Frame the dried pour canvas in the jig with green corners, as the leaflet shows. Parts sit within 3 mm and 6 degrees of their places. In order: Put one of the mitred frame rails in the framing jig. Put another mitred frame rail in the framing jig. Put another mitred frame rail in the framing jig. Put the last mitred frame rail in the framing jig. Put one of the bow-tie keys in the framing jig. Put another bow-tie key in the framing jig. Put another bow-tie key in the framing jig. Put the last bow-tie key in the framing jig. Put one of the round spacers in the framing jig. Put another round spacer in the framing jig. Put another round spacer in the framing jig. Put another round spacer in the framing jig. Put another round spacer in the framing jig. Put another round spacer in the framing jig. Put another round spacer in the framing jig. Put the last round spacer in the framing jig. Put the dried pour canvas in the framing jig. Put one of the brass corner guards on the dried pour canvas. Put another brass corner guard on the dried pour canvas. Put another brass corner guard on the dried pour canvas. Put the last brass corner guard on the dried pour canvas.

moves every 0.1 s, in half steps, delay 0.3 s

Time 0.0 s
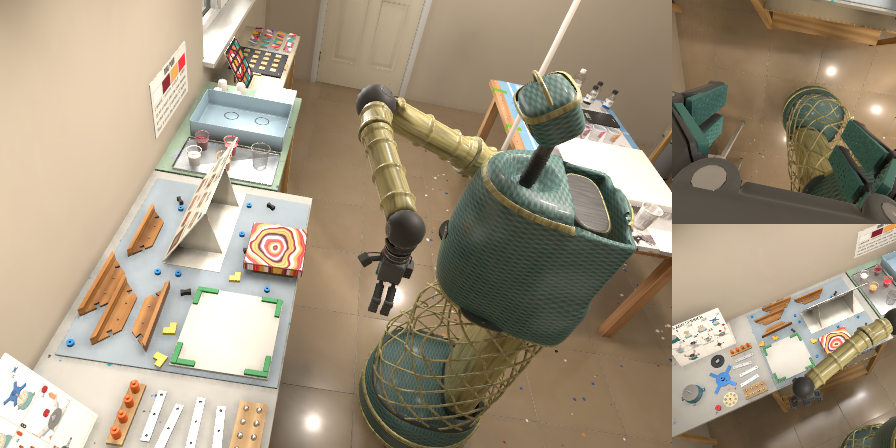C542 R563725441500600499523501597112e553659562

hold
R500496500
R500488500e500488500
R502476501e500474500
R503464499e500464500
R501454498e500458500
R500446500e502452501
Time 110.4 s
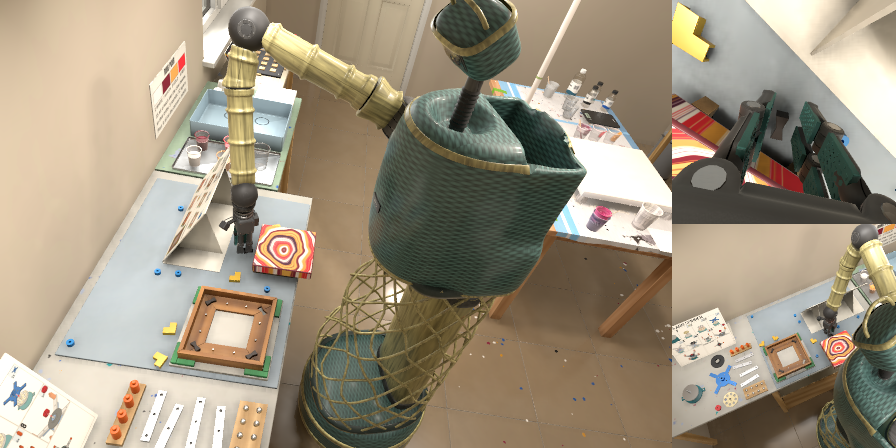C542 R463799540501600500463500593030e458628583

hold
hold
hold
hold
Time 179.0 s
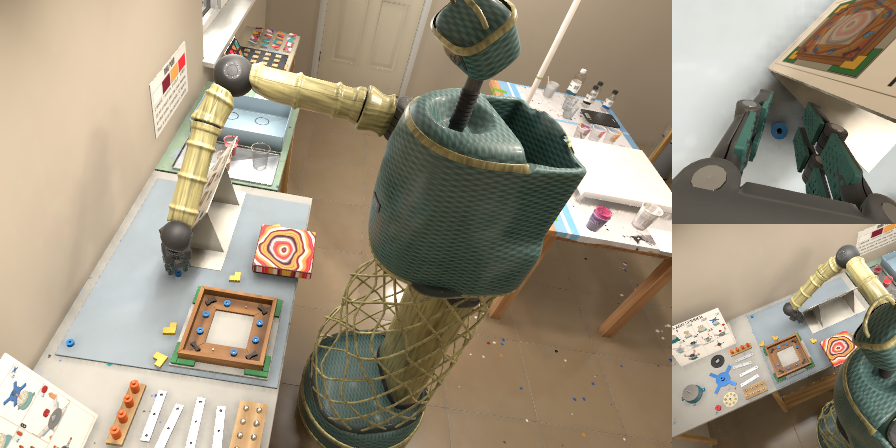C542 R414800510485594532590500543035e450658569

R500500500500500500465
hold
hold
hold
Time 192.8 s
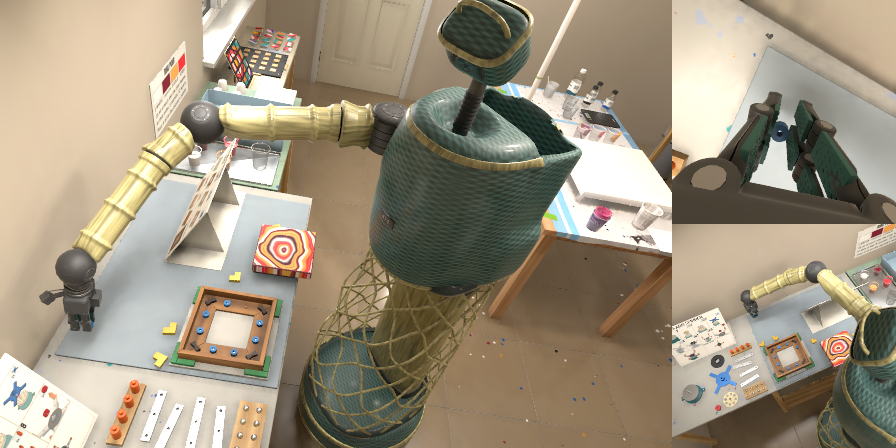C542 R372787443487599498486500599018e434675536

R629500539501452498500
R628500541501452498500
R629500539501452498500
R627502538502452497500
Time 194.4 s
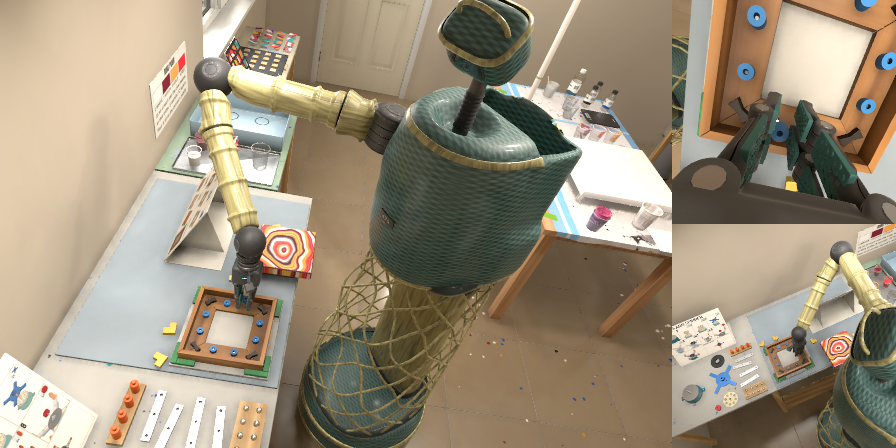C542 R474790474498599488401499510018e436663570

hold
R496506500499500502500
R492512497
R494514498
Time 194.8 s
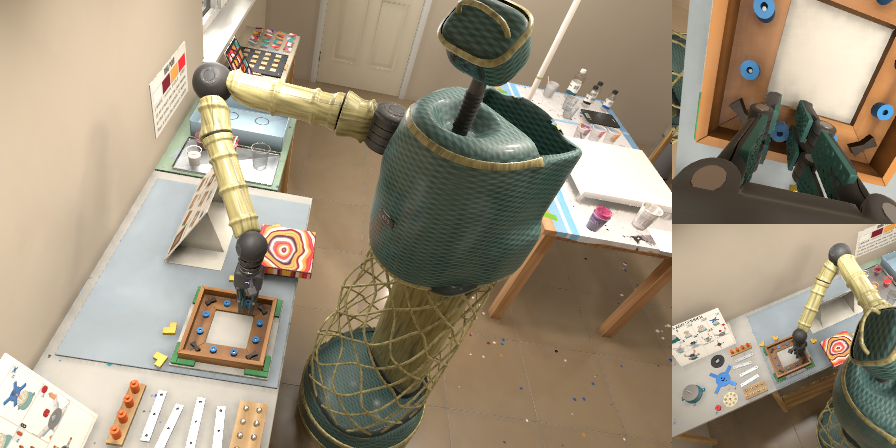C542 R476794474499599489400500509018e436665568

R498510499e500512504
R500510500
R500510500
hold
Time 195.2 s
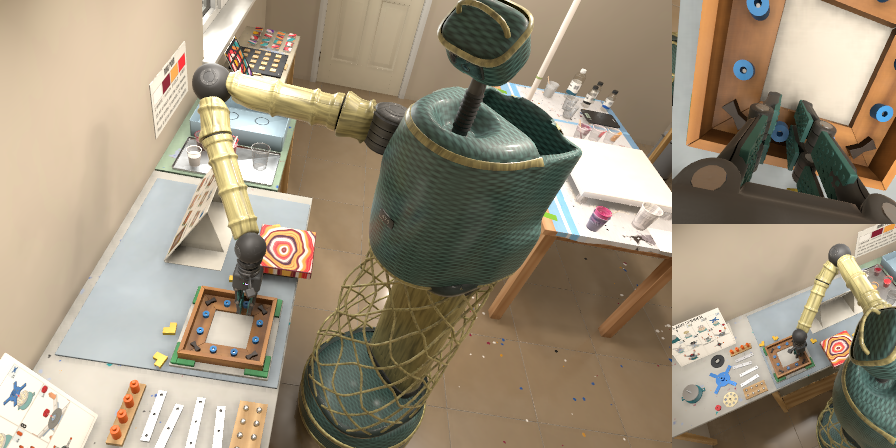C542 R474796474498599488400499509018e435666568

hold
hold
R501502498
R501504498499500502511
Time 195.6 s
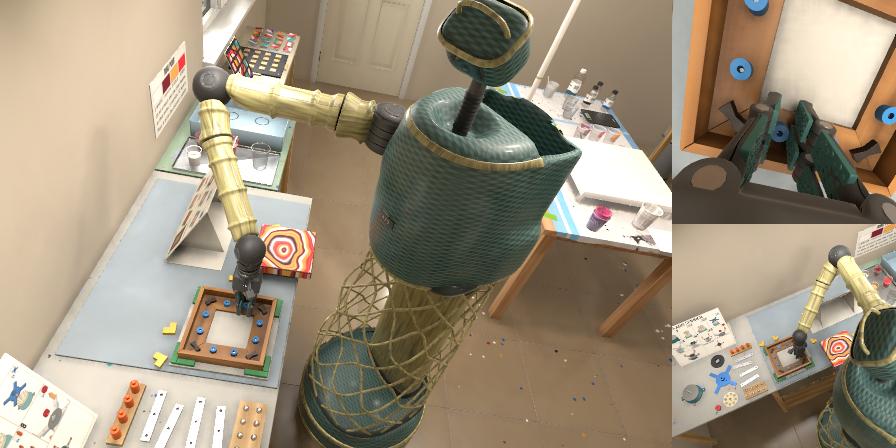C542 R474798474498599488400499509018e435668568

R500504500
hold
hold
R503494499
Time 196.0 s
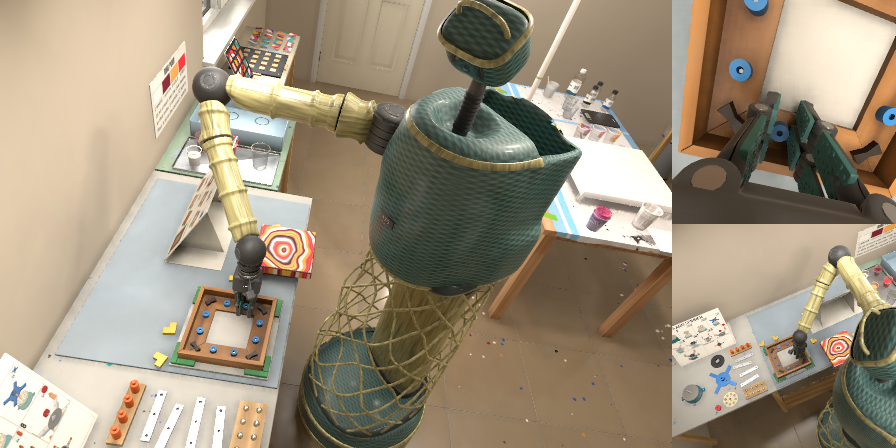C542 R474799473497599488400499509028e435668568

R501474498
R502454501500502500500
R508452510502512508503e503478514
R518462521505528518508e500498507
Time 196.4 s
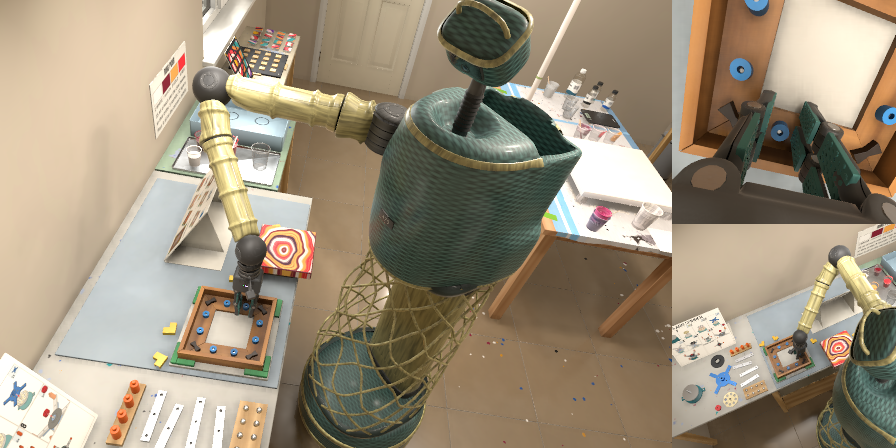C542 R474798474498599488400499509029e435668568

R527478532512544526500e495520478
R534490540517556532506e490532444
R538494545522562536500e489540413
R540494545525564535505e492548400
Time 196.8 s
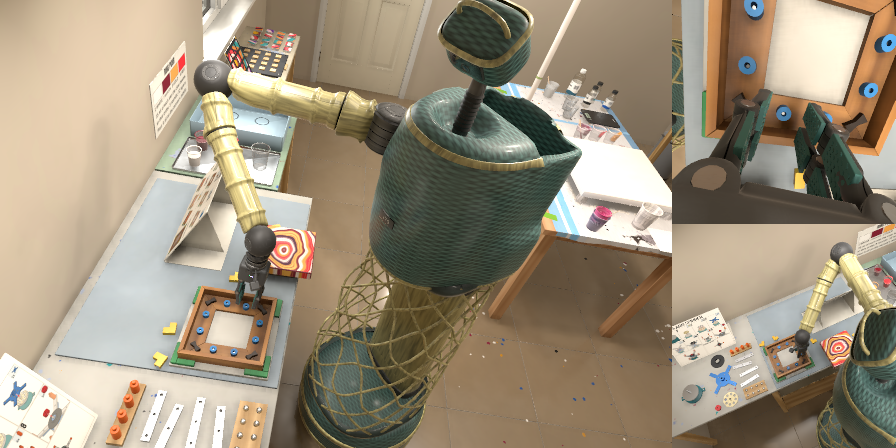C542 R477788477487599491403489523037e436664571

R542492546530564531500e498550395
R541494547534564529505e502554404
R541494547537564524500e505540411
R542492546540564518505e507494391
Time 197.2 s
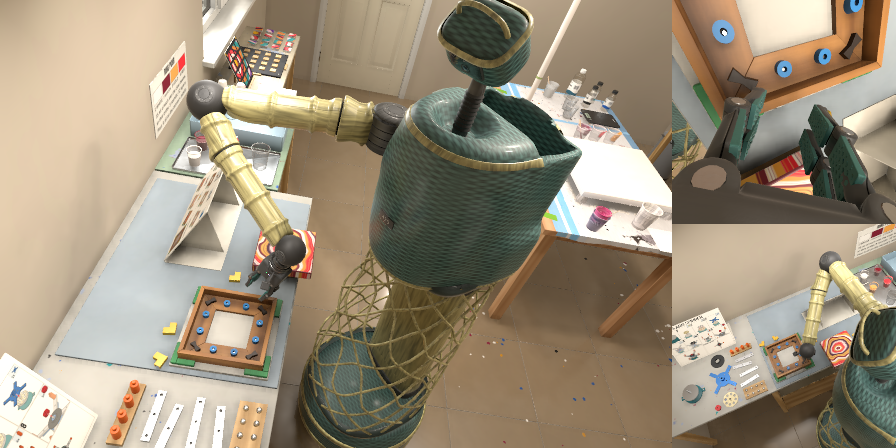C542 R485787487465592519429461559049e434672555

R545492545541566514500e512468387
R544492542541566510504e510494435
R542498543540562504500e505522482
R536510540535556501500e503514483
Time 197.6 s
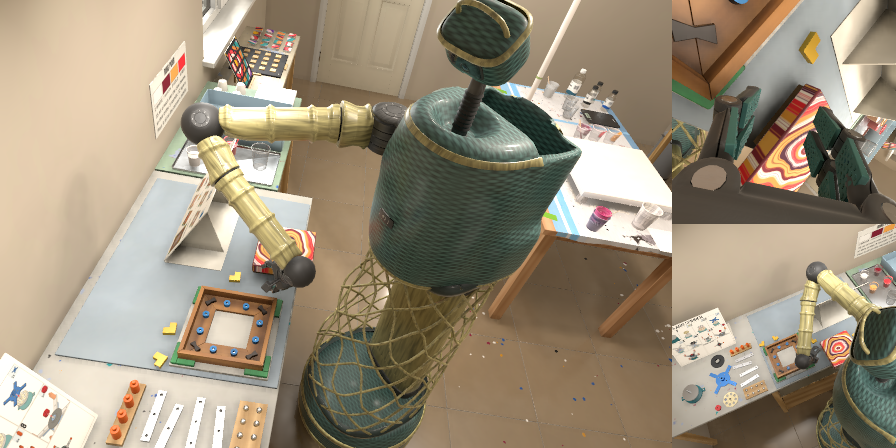C542 R493785496469578554465438570060e435678534

R524526525524538499500e504512479
R514534509513520499500e505526489
R508526503e502524501
R503510502502502501500
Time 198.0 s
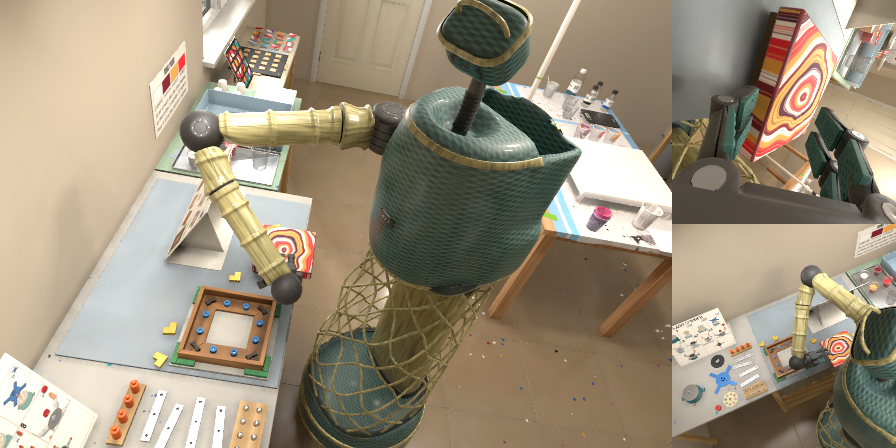C542 R502786506500556583500417556064e436678525

hold
hold
R504504500498502499500
R507510507
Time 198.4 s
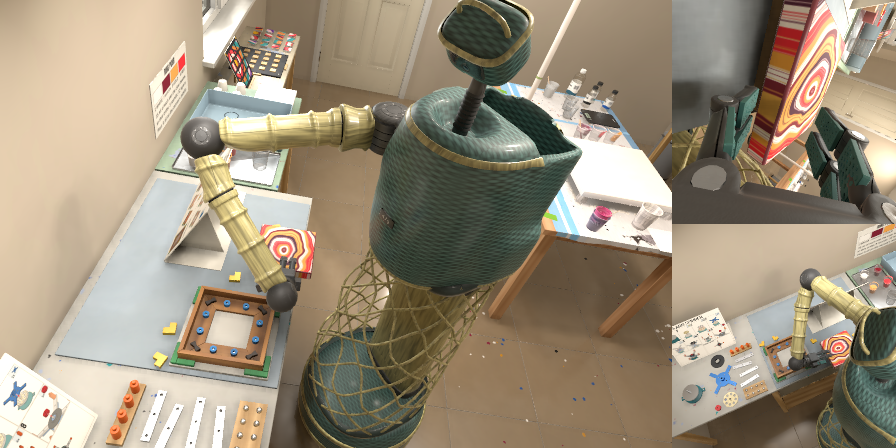C542 R504791507504552585503415552064e437682524

R505516515
R504516519500500500497
R503516521
R502516523500500500497
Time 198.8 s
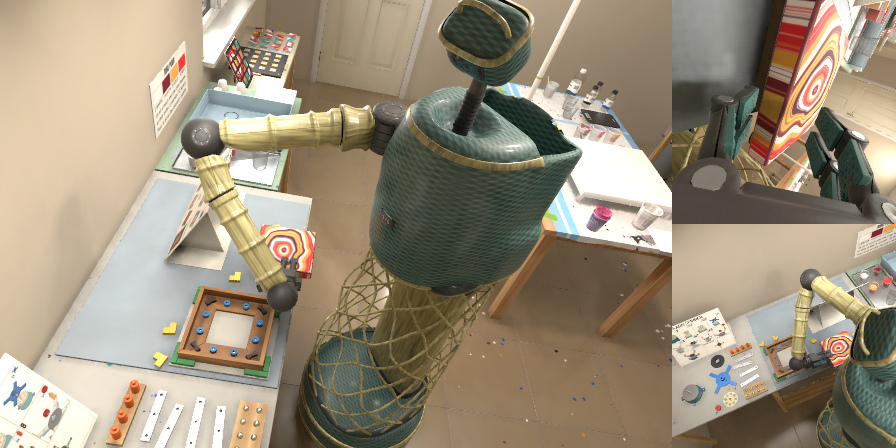C542 R505792508505553585503415553064e437683524

R501514522
R501512517
R501500510504500500500
R502486501510500499500
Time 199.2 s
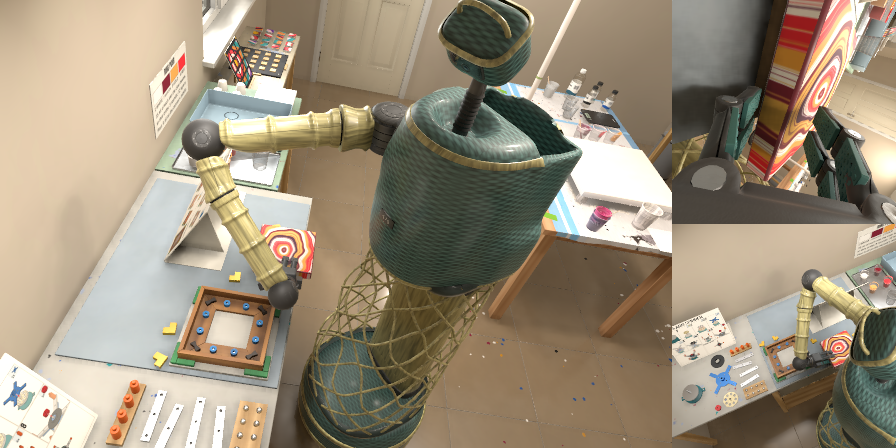C542 R505796513505553585503415553059e437685526

R500480496510500499500
R500480496512500500500
R499480497513500499500
R501480498513500499500
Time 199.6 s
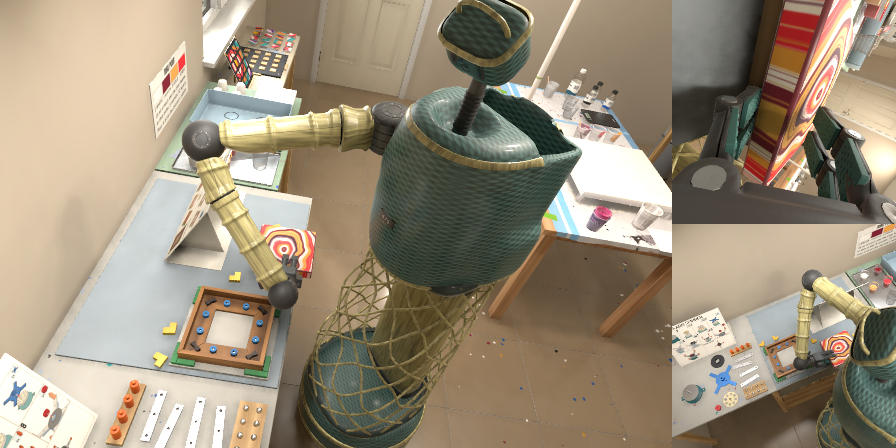C542 R505796515505550587503413550059e437686526

R501488498510500499500
hold
hold
R500498500500500500460
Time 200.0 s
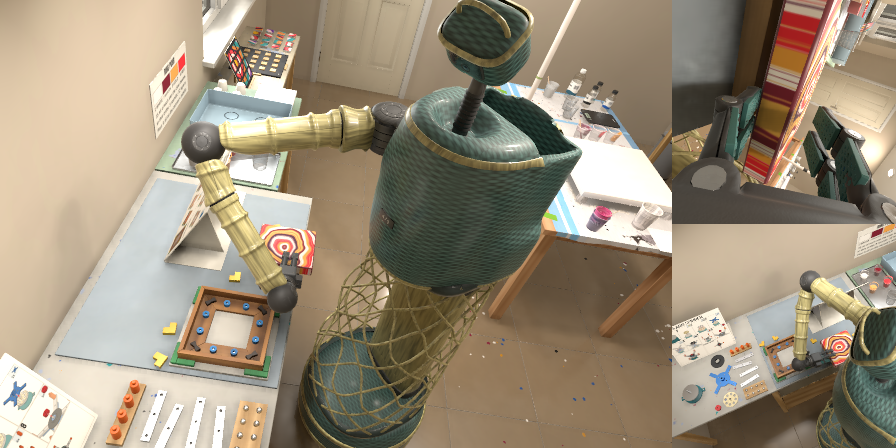C542 R505791514506541591502409541059e437685523

R500498500500500500460
R500500500500500500460
R500500500500500500460
R500500500498500499490
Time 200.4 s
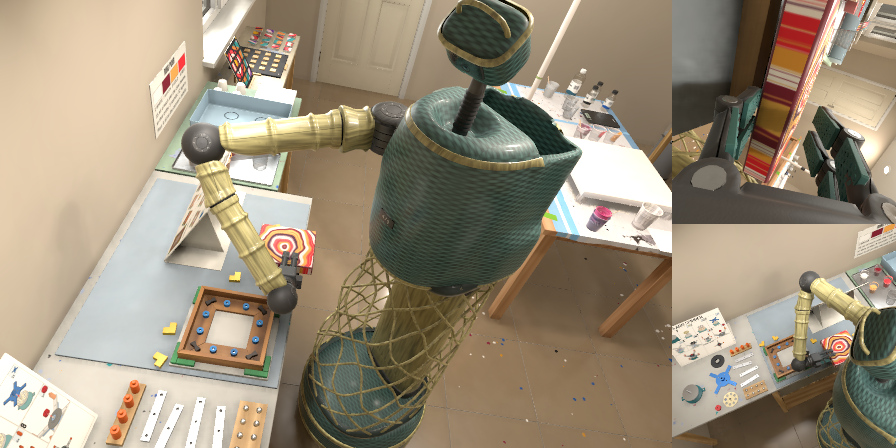C542 R505791514506540591502408540053e437686522

R500500500498500499490
R500500500498500499490
hold
hold
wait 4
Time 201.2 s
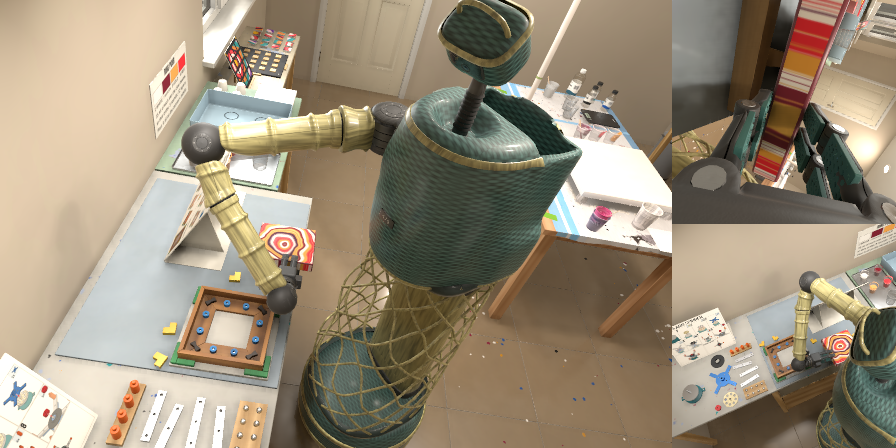C542 R505791514506540592503408540036e437685522

hold
R502500501
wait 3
R499484497503500499500e502480482
R500468493510500499500e504460460
R500458488513500499500e507458455
R499456487513500499500e510452450
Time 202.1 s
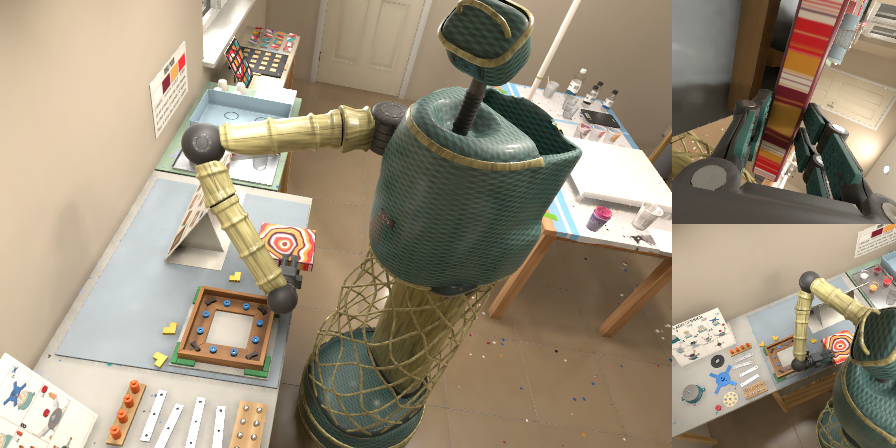C542 R505791514506540592503408540036e437685522

R498450489510502499490e510438454
R491444487507506500500
R477456473502518501500
R458472457497534501500
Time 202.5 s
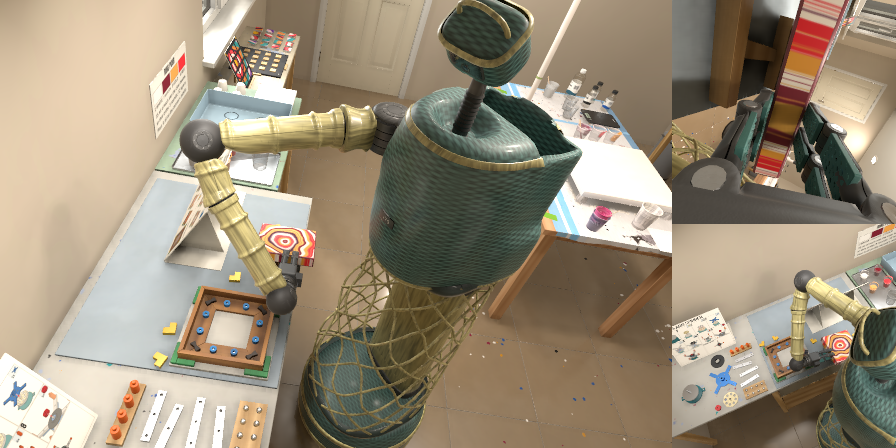C542 R505783512507533594502405533034e439676513

R444482446494544501500
R438484437493548503500
R437482434493550503500
R439482435493550503500
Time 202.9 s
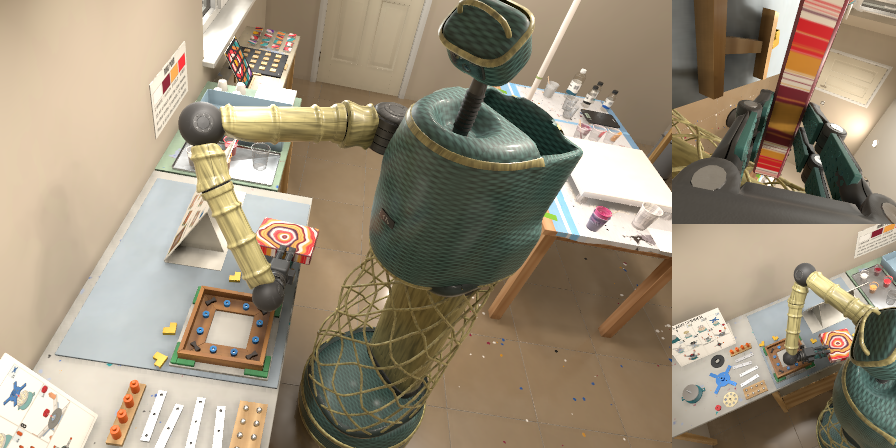C542 R500774506521533592507405532034e437665517

R438484437494550506500
R435484435496550507500e493512560
R435482435496550507500e494518558
R436482436496552507500e497506546
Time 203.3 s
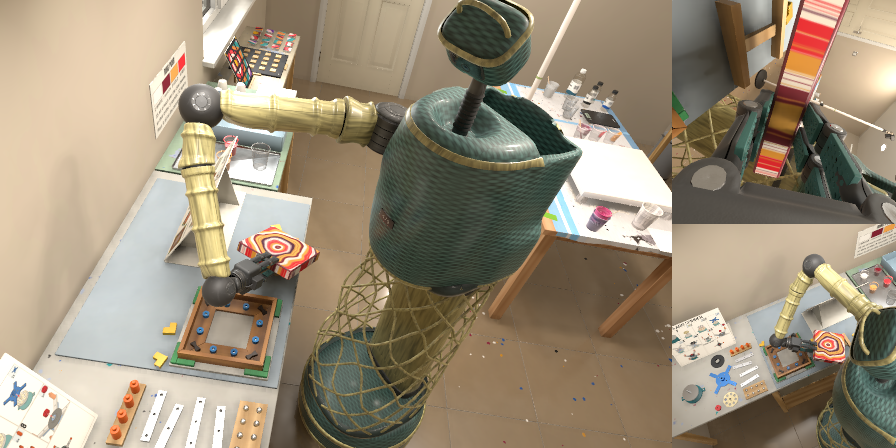C542 R488770494549538578519407533034e435662532

R437484434496552507500
R437482432497550508500
R434482432499550509500
R436484433499552509500e499516535
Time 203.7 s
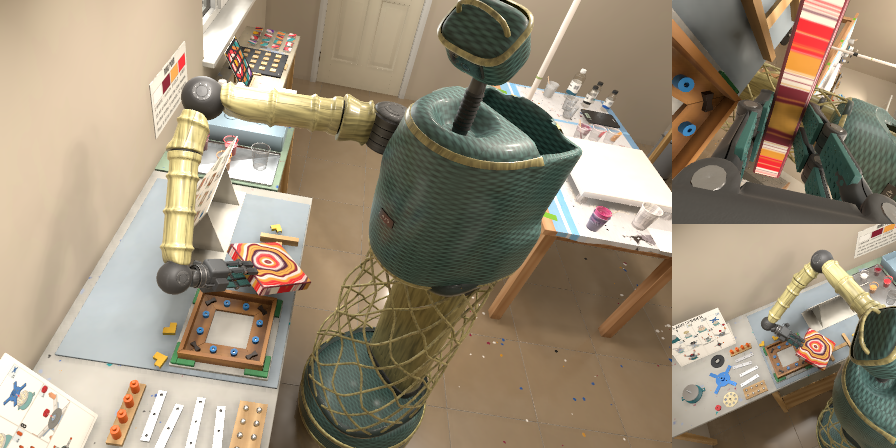C542 R471766478575545548538411525034e434663544

R436482436499550509500e499534549
R441484444498546506500e499546549
R457498459500534504500
R476512475502520501500
